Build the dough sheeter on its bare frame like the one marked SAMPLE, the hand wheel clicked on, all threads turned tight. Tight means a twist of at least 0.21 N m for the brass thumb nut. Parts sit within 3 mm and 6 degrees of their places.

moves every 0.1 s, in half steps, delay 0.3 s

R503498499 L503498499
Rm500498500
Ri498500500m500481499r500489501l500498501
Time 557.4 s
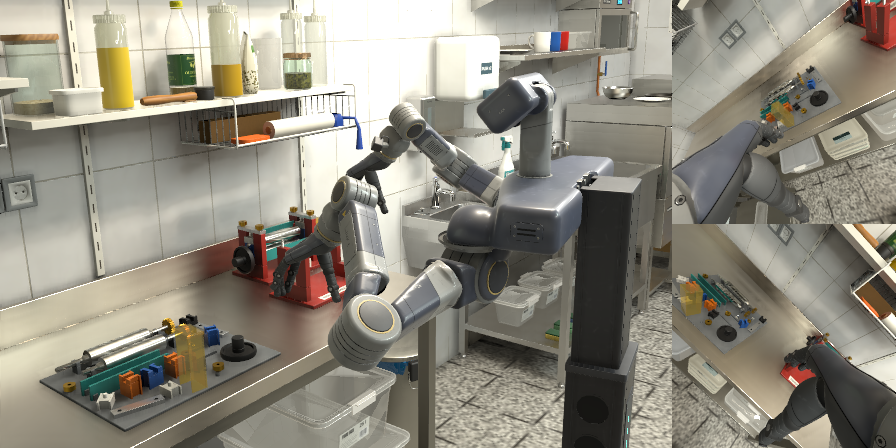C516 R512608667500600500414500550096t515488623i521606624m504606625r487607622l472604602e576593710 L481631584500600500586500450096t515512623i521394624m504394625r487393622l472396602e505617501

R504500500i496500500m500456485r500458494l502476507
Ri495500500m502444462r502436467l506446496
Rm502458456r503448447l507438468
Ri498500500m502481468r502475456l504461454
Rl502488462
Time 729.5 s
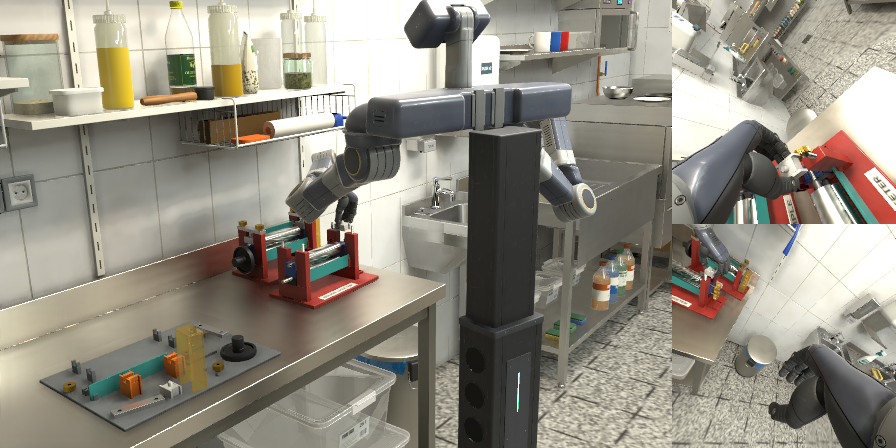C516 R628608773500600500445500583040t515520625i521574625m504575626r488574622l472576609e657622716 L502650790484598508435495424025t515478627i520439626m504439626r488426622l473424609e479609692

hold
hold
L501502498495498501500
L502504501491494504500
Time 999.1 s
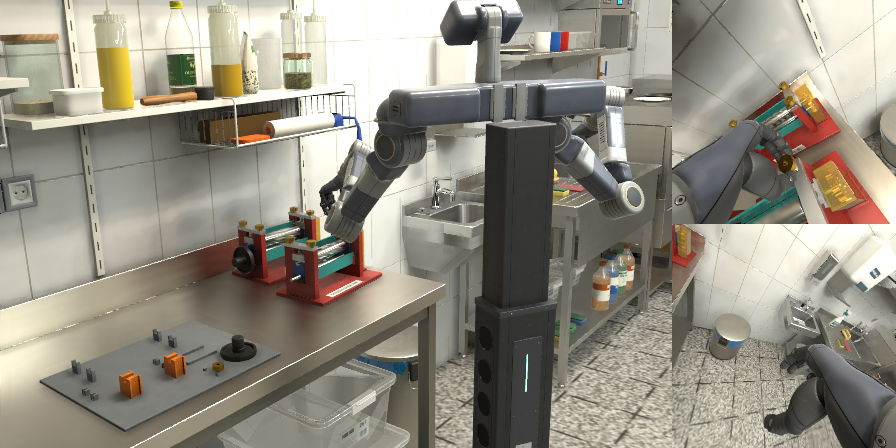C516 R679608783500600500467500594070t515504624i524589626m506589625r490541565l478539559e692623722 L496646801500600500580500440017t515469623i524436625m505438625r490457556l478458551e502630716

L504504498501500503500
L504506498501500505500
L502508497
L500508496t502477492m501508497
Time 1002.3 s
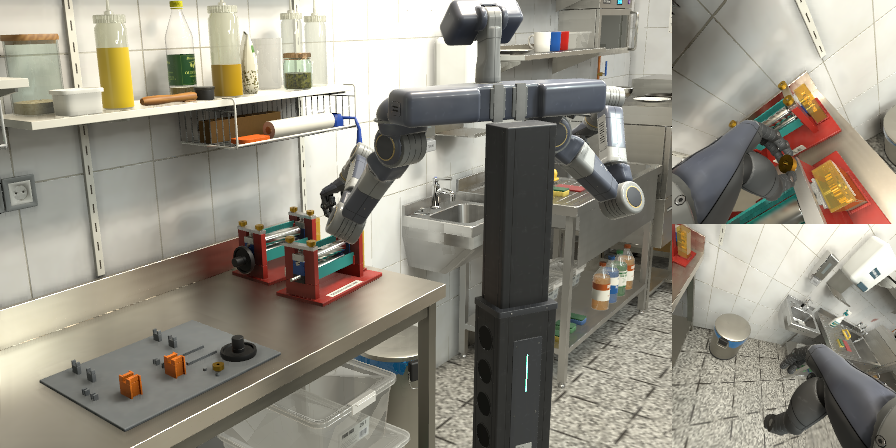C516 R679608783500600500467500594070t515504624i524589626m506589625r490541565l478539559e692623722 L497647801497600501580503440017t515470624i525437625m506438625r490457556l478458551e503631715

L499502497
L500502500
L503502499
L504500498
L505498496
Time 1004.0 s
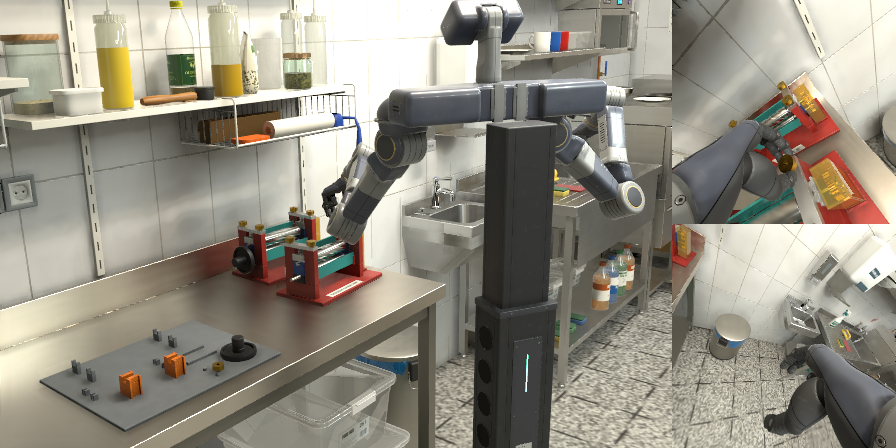C516 R679608783500600500467500594070t515504624i524589626m506589625r490541565l478539559e692623722 L498647801497600501580503440017t516470624i525437625m506438625r490457556l478458551e503631715

L492500493
hold
L497500494
L498496496
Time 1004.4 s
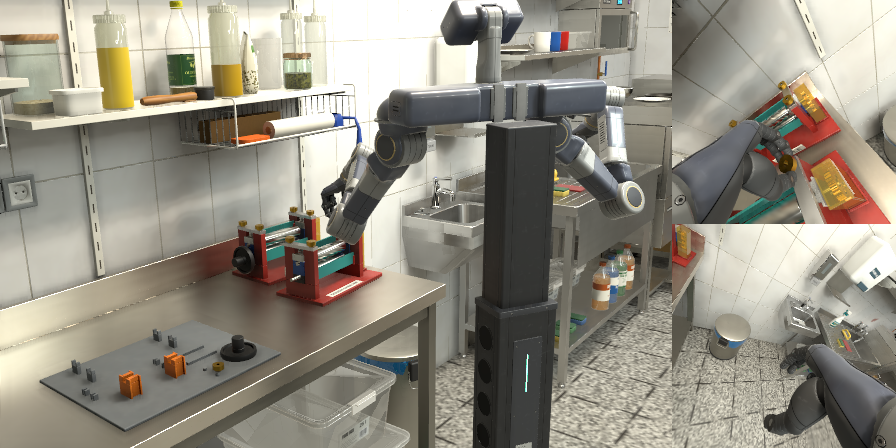C516 R679608783500600500467500594070t515504624i524589626m506589625r490541565l478539559e692623722 L497647800497600501580503440017t516470624i525437625m506438625r490457556l478458551e503631714

L498498499
L499502502
L500504500
L499504497
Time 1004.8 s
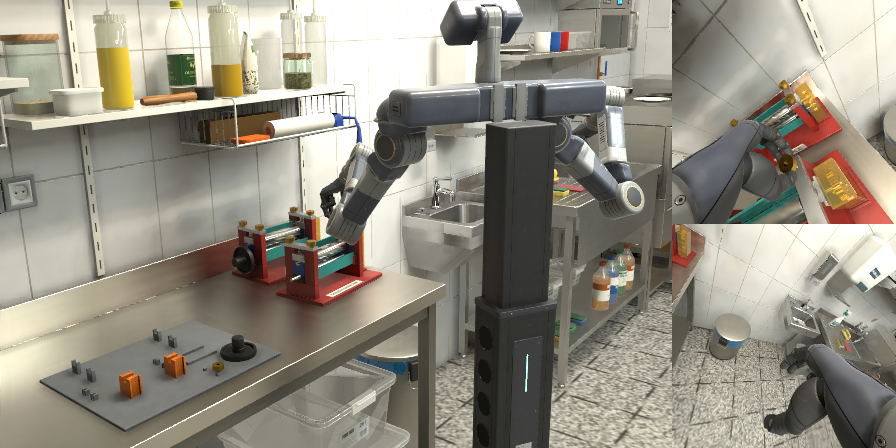C516 R679608783500600500467500594070t515504624i524589626m506589625r490541565l478539559e692623722 L496647800497600501580503440017t516470624i525437625m506438625r490457556l478458551e503631714

L499504497
L499504497
L499504497
L499504497
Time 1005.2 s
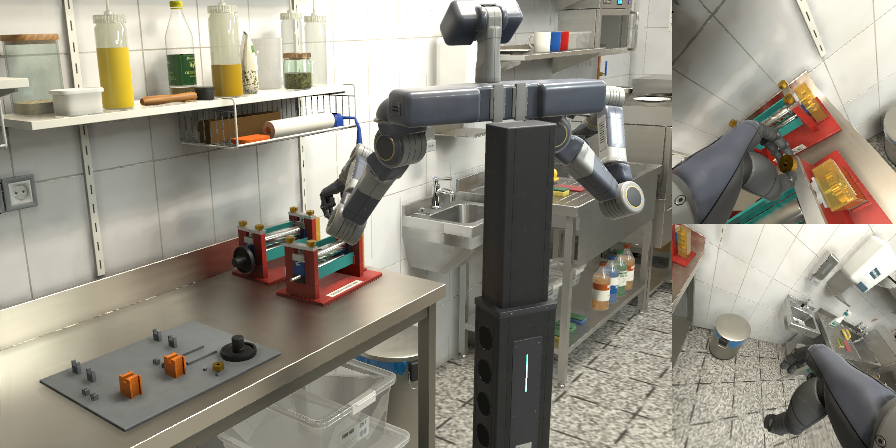C516 R679608783500600500467500594070t515504624i524589626m506589625r490541565l478539559e692623722 L496648800497600501580503440017t516470624i525437625m506438625r490457556l478458551e503631714

L499504497
L499504497
L501504498
L499506497
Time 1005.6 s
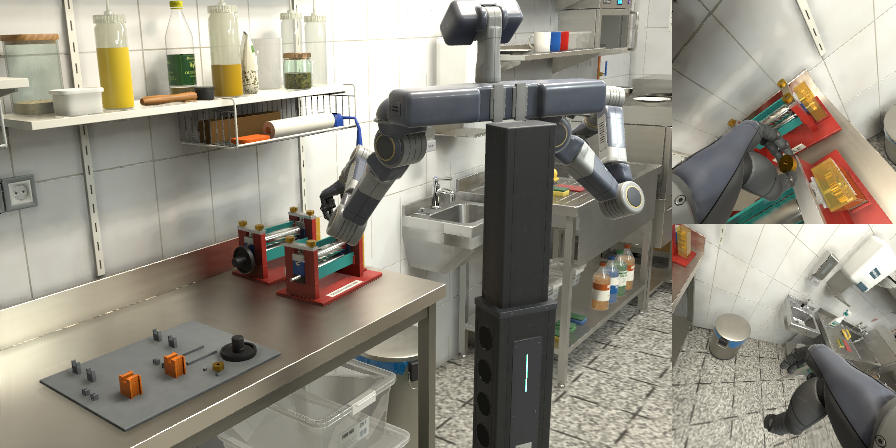C516 R679608783500600500467500594070t515504624i524589626m506589625r490541565l478539559e692623722 L496649800497600501580503440017t516470624i525437625m506438625r490457556l478458551e503632714

hold
L499508497
hold
L499506497
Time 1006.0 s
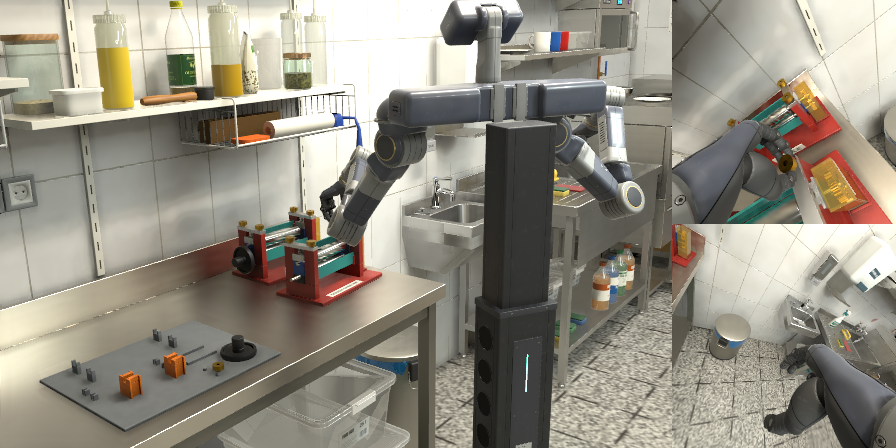C516 R679608783500600500467500594070t515504624i524589626m506589625r490541565l478539559e692623722 L496650800497600501580503440017t516469624i525437625m506438625r490457556l478458551e503632713

hold
hold
L498500499500500500500
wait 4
Lt502479493i497515494m500507497
L498500499499500497500t501491498i498507498m500503499
Lt500501500i500499500m500499500
Lt500502500i500498500m500498500
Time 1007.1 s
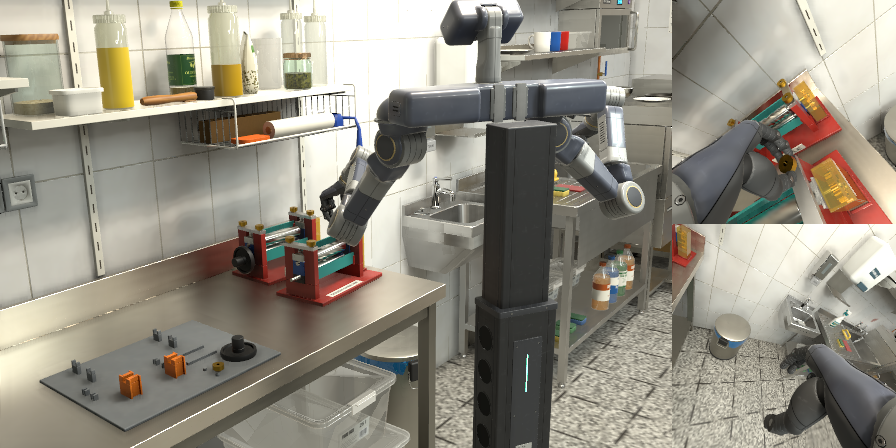C516 R679608783500600500467500594070t515504624i524589626m506589625r490541565l478539559e692623722 L496650800497600501580503440017t516470624i525437625m506438625r490457556l478458551e503632713

L499500497501500498500t500502500i500497500m501496500
L499500497499500497500t500503500i500496500m501496500
Lt500509500i500490500m501489500r500501502l500501501
L497498498t500517500i499483500m500481500r500502506l501502505
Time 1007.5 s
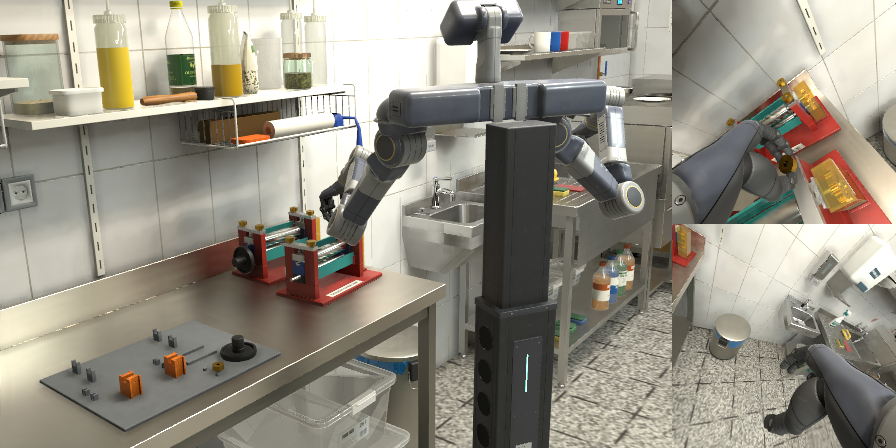C516 R679608783500600500467500594070t515504624i524589626m506589625r490541565l478539559e692623722 L496650800498600501580502440022t515472624i525435625m506436625r490457556l478458551e503632714

L478498501i499485500r500502504l500502503
L459500506501500498500t500510500m500490500r500503504l501502505
L458500513r500502504l500500503
L465498517l500500503
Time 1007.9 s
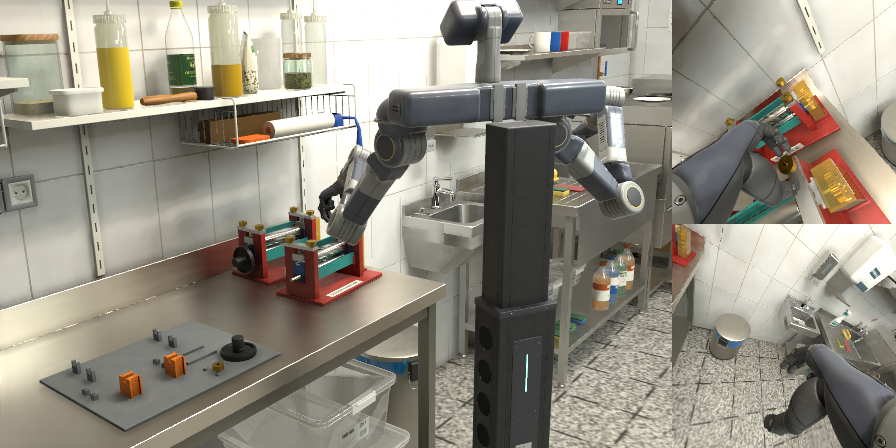C516 R679608783500600500467500594070t515504624i524589626m506589625r490541565l478539559e692623722 L496650801499600500580500440047t515484624i525422625m507421625r490458559l478459554e503632714

L473498519l500500502
L478498522t501492500r500500502l501501502
L482498527t504489500l501500501
L494498531t509487501r500499501l501500501
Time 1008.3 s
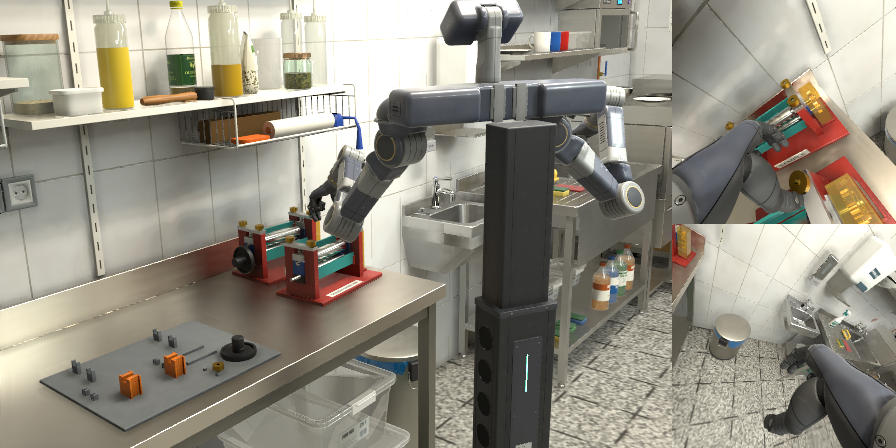C516 R679608783500600500467500594070t515504624i524589626m506589625r490541565l478539559e692623722 L488650804501600500580499440068t513499624i524416625m507415625r490461564l478460557e501630715

L510500527t512489501r500499501l500500501
L522500518t513493501
L529500503t511500501
L530498492t507503501
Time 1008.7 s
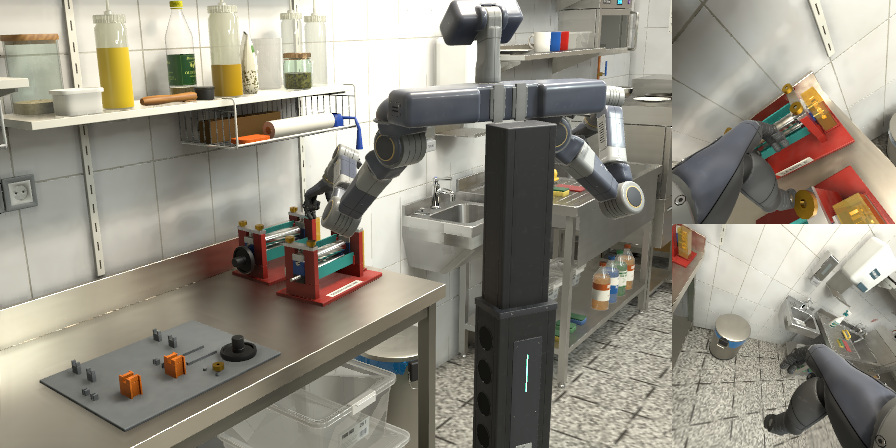C516 R678608783500600500467500594070t515504624i524589626m506589625r490541565l478539559e692623722 L485650808500600500580500439057t508488623i524416625m507415625r490460565l479461559e500627718

L522498483t501505500
L513500478t497507500
L502500476t495506500
L495500476t493507500
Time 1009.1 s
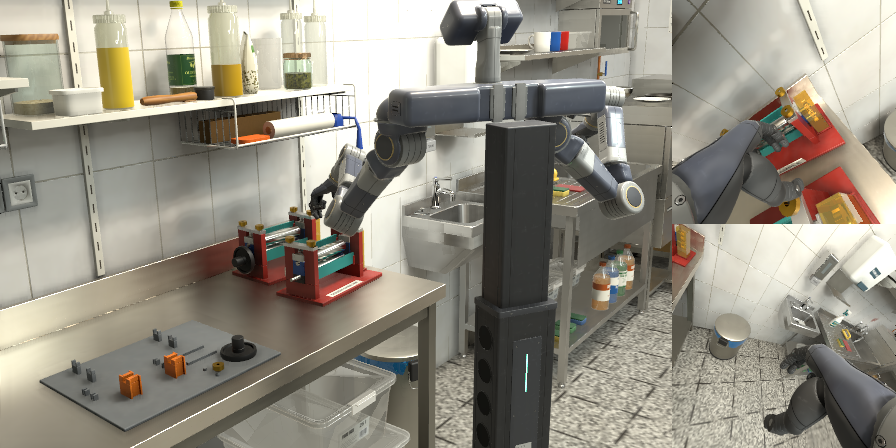C516 R679608783500600500467500594070t515504624i524589626m506589625r490541565l478539559e692623722 L490650810500600500580500440053t521484625i524416625m507415625r490460566l479461560e501627720

L485500478t490506500
L477500480t488504499
L470500487t487500499
L467500497t487495499e486490501
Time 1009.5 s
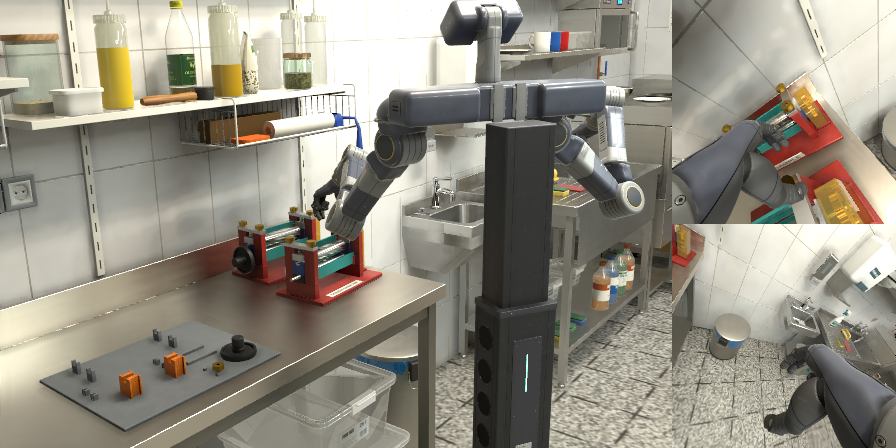C516 R679608783500600500467500594070t515504624i524589626m506589625r490541565l478539559e692623722 L492650806500600501580500440060t523491624i524416625m507415625r490460566l479461560e502629717

L467498509t490491500
L475498520t496489500
L489500523t502489500
L502498524t505490501
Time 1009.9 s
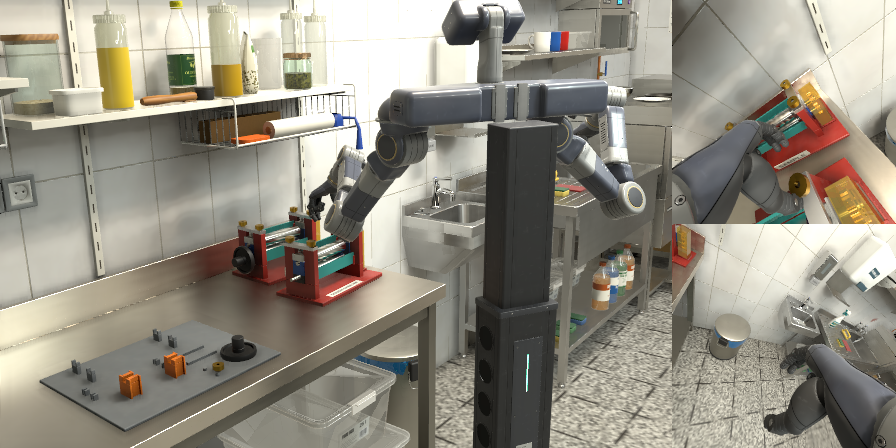C516 R679608782500600500467500594070t515504624i524589626m506589625r490541565l478539559e692623722 L487650804500600500580500440068t509499623i524416625m507415625r490460566l479461560e501629715

L513498517t508493501
L522498510t509497501
L524498502500500500500t510501501
L526500494t509506501
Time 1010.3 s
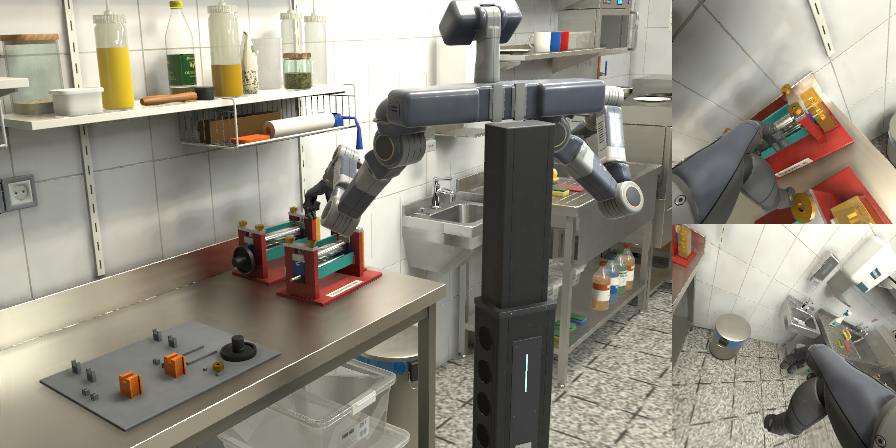C516 R678608783500600500467500594070t515504624i524589626m506589625r490541565l478539559e691623722 L485650809500600500580500440056t506487623i524416625m507415625r490460566l479461560e500627718

L524502486t508510501
L519502479t504514501
L511502474t500516500
L498502471t495515500
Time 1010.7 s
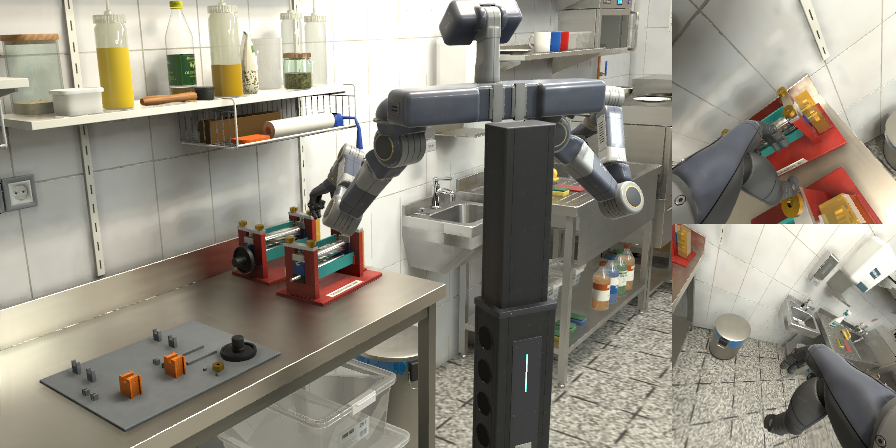C516 R679608783500600500467500594070t515504624i524589626m506589625r490541565l478539559e691623722 L489650810500600500580500440047t517478624i524416625m507415625r490460566l479461560e501626720

L487500474t493512499
L479500481t491507500
L472500493t491502500
L471500502t491497500
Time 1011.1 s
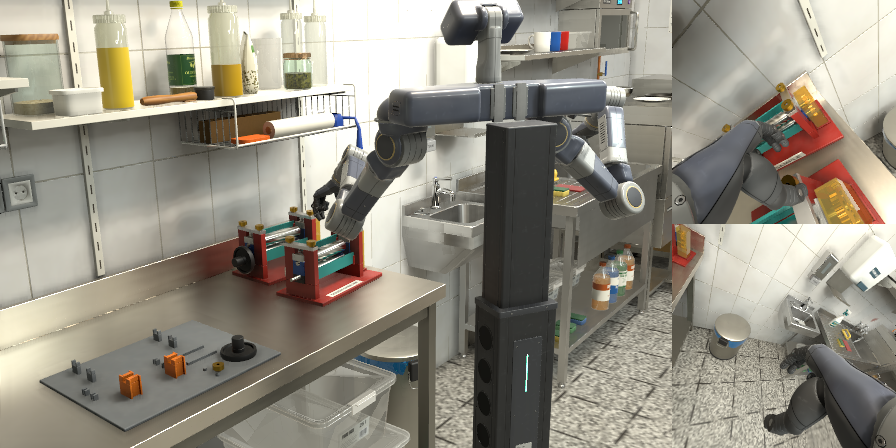C516 R679608783500600500467500594070t515504624i524589626m506589625r490541565l478539559e692623722 L492650806500600500580500440063t523494624i524416625m507415625r490460566l479461560e502629717

L473500510t493492500
L478500517t496489500
L489500523t502487500
L499498525t506488501
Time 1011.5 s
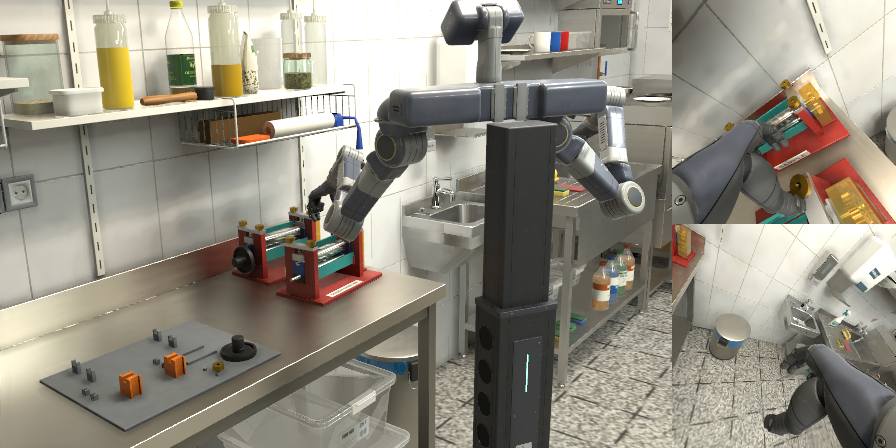C516 R679608782500600500467500594070t515504624i524589626m506589625r490541565l478539559e692623722 L487650804501600500580499440072t512503624i524416625m507415625r490460566l479461560e501629716

L510498522t510490501
L521500515t512494501
L528500504t512499501
L529498494t510504501
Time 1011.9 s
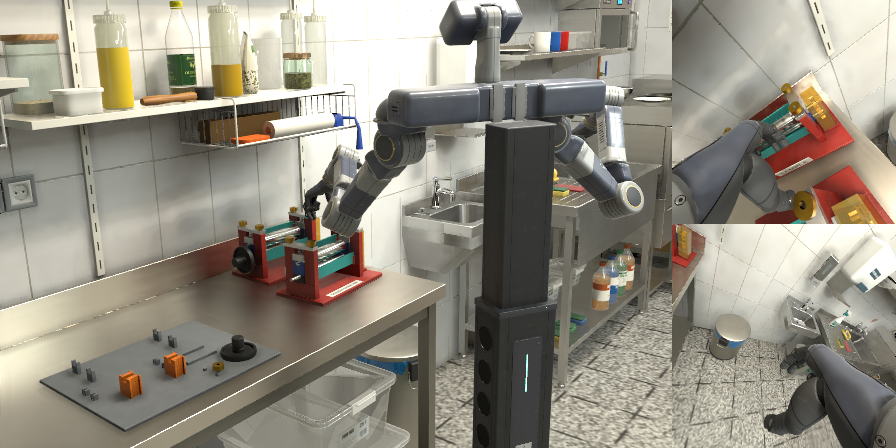C516 R678608783500600500467500594070t515504624i524589626m506589625r490541565l478539559e691623722 L485650808500600500580499440058t505489623i524416625m507415625r490460566l479461560e500627718

L525500485t507508501
L518502478t503510501
L506502474t499511501e496508484
L497500473t496511500
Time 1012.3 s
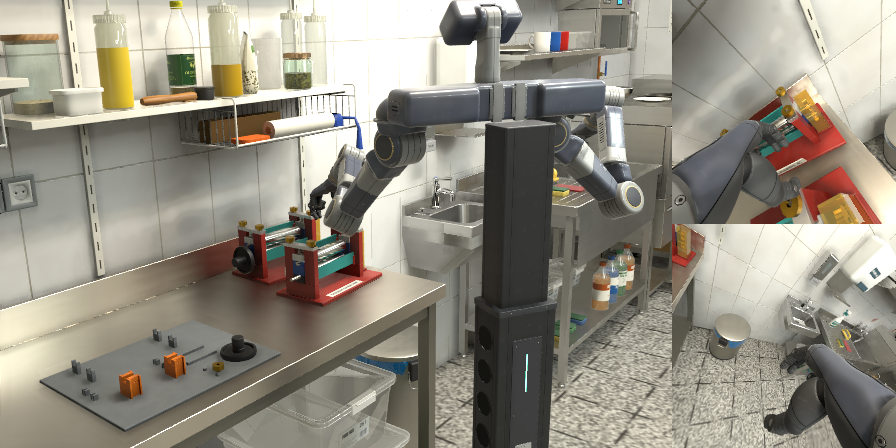C516 R679608783500600500467500594070t515504624i524589626m506589625r490541565l478539559e691623722 L490650810500600500580500440050t519481624i524416625m507415625r490460566l479461560e502627720

L486500476t493509500
L478502482t491506500
L473500491t490502500
L470500499t489496500
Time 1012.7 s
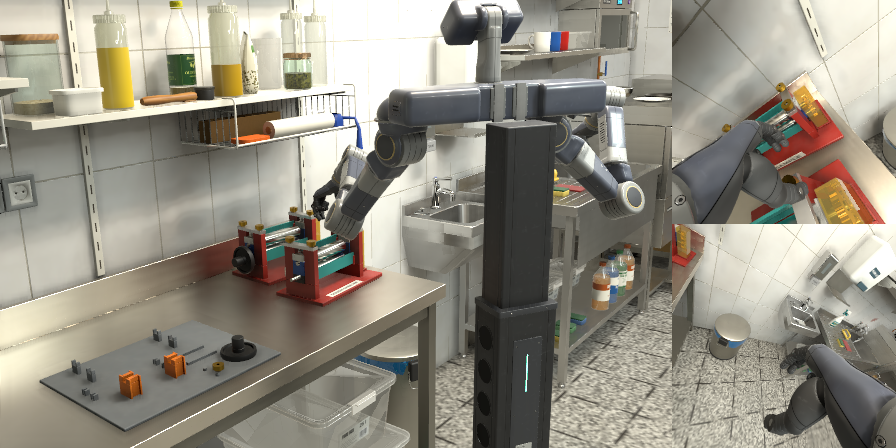C516 R679608783500600500467500594070t515504624i524589626m506589625r490541565l478539559e692623722 L492650806500600500580500440061t524492624i524416625m507415625r490460566l479461560e502629717

L472500509t489491500
L474498517t492486500
L483498525t498484500
L497498526t505485501
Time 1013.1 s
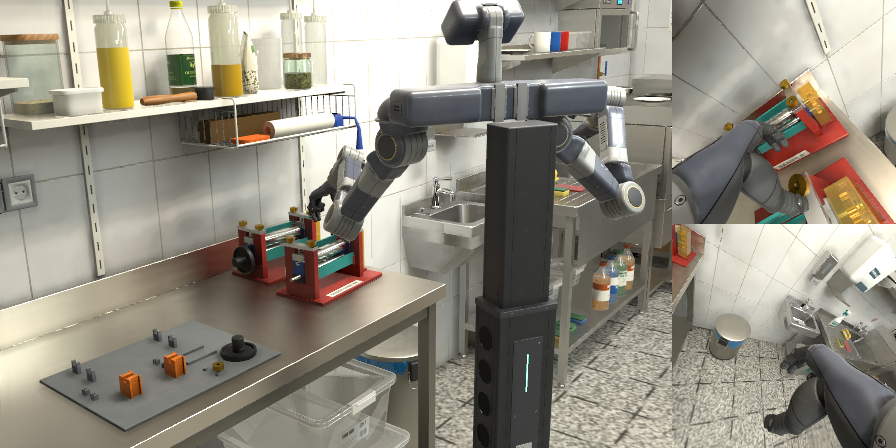C516 R679608782500600500467500594070t515504624i524589626m506589625r490541565l478539559e692623722 L488650804501600499580499440073t515504624i524416625m507415625r490460566l479461560e501629716

L511498520t508488501
L521500512t510493501
L527498502t510498501
L526498494t509503501
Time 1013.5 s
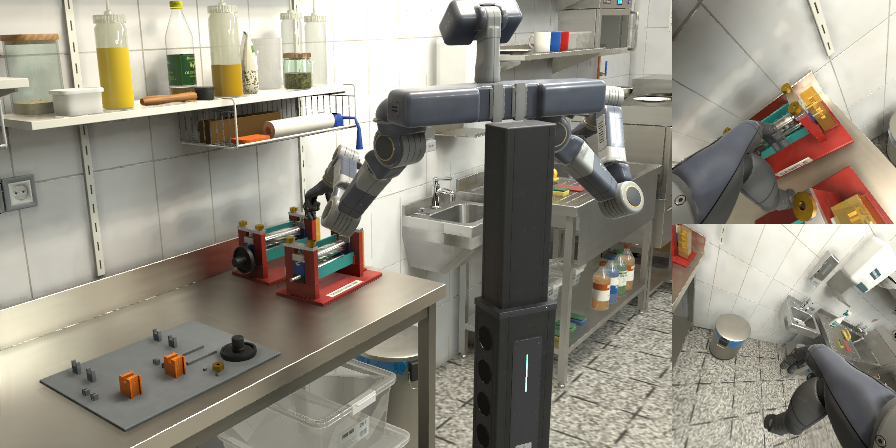C516 R678608783500600500467500594070t515504624i524589626m506589625r490541565l478539559e691623722 L485650809500600500580499440057t506488623i524416625m507415625r490460566l479461560e500627718

L522500485t507508501
L518502478t504512501
L509502473t500514501
L500502472t496516500
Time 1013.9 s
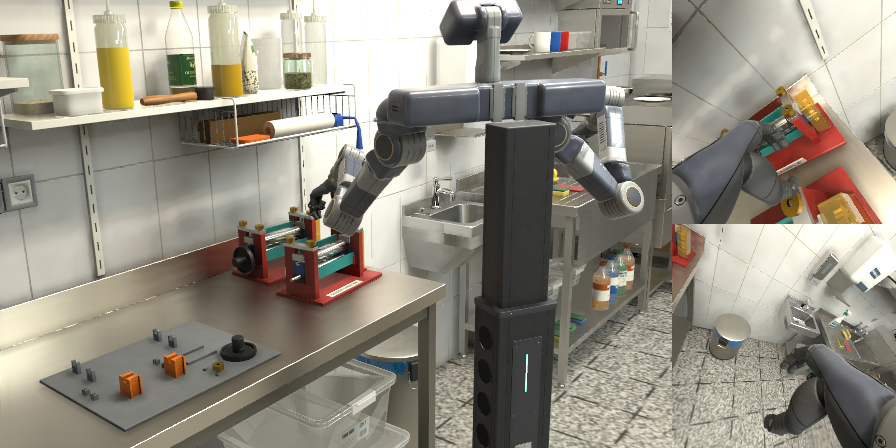C516 R679608783500600500467500594070t515504624i524589626m506589625r490541565l478539559e691623722 L489650810500600500580500440047t517478624i524416625m507415625r490460566l479461560e501627720

Lt493513500
Lt491509499
L494500494t490504499
Lt491500499
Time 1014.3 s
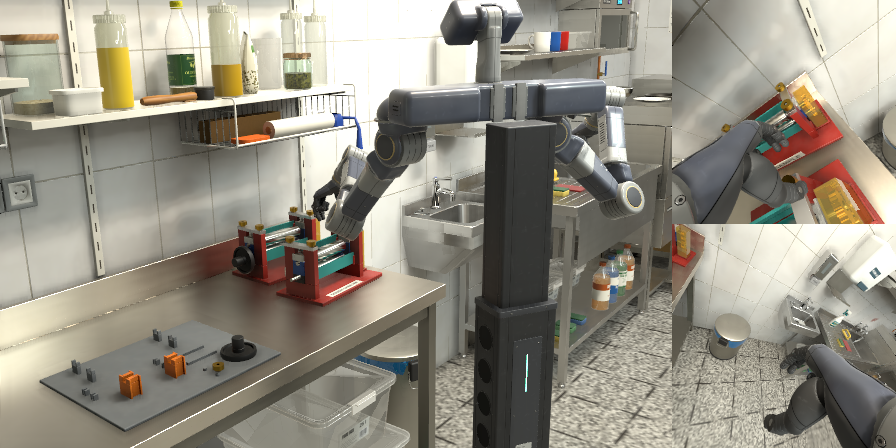C516 R679608783500600500467500594070t515504624i524589626m506589625r490541565l478539559e692623722 L492650806500600500580500440060t524491624i524416625m507415625r490460566l479461560e502629717

Lt494497500
Lt496496500
L495498497t497494500
L490498494t498493500
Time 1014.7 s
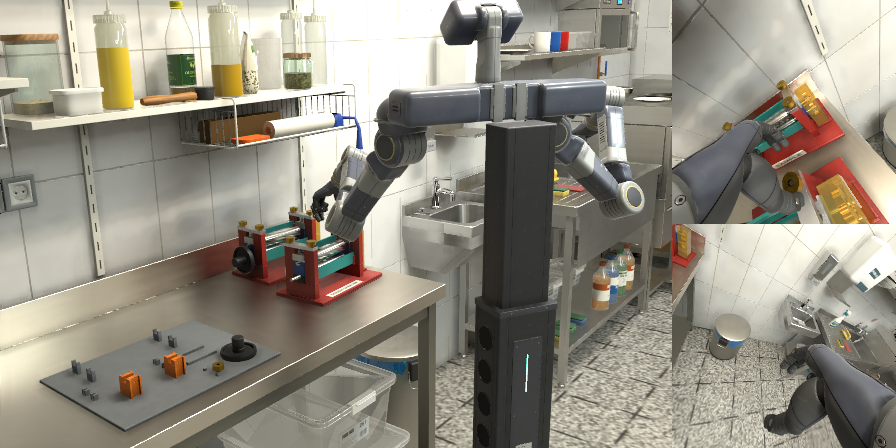C516 R679608783500600500467500594070t515504624i524589626m506589625r490541565l478539559e691623722 L491651805500600500580500440067t514498624i524416625m507415625r490460566l479461560e502630716

L484498491t499492501
L483500490t499491501
L482500494t500489501
L484500500t501487500
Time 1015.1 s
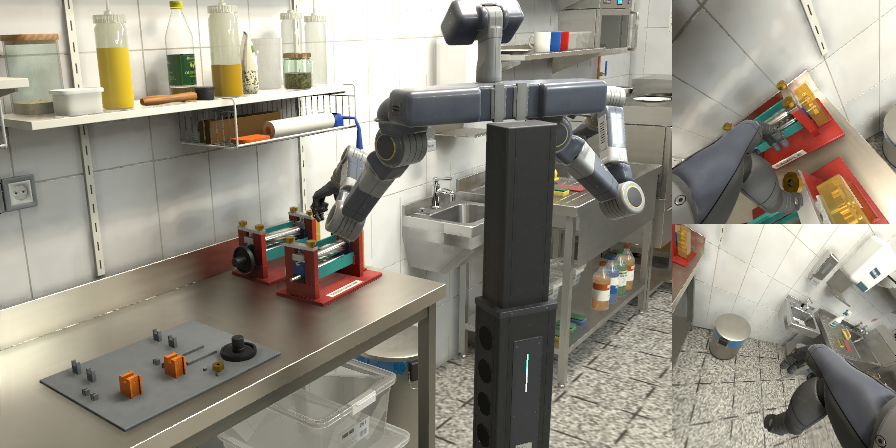C516 R679608783500600500467500594070t515504624i524589626m506589625r490541565l478539559e691623722 L491650805500600500580500440067t513497624i524416625m507415625r490460566l479461560e502630716

L483500502t502486500
L484498504t504485500
L486498508t506486500
L490498513t507488500
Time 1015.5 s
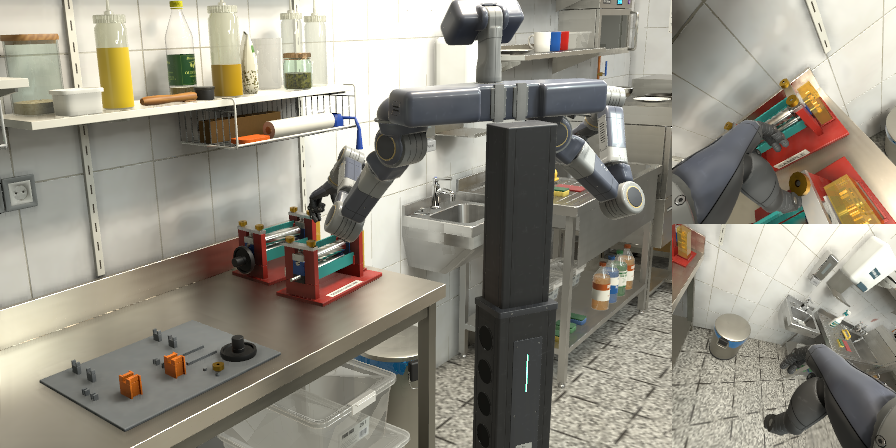C516 R679608783500600500467500594070t515504624i524589626m506589625r490541565l478539559e691623722 L488651804500600500580499440066t510497624i524416625m507415625r490460566l479461560e501630715

L495498513t508492500
L498498511t508497500
L502498508t507501501
L504500509t505504501
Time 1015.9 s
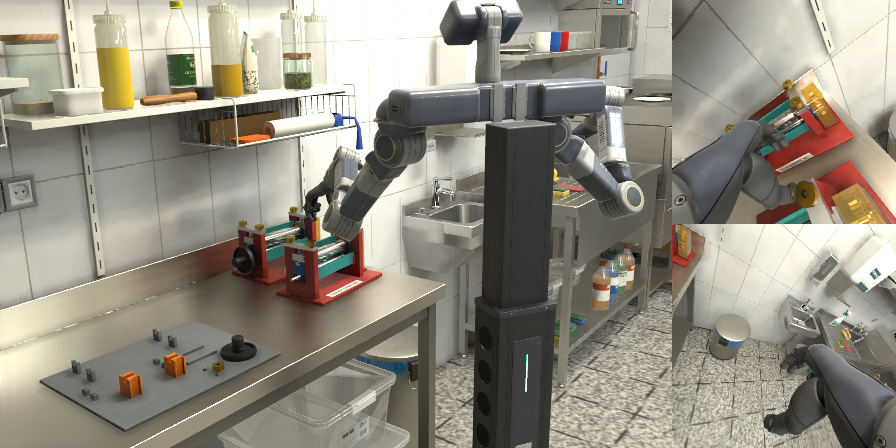C516 R678608783500600500467500594070t515504624i524589626m506589625r490541565l478539559e691623722 L485651805500600500580500440052t512483624i524416625m507415625r490460566l479461560e501629716

L504500509t503506501
L502500508t501508500
L506500506t501509500
L510500503t500509500
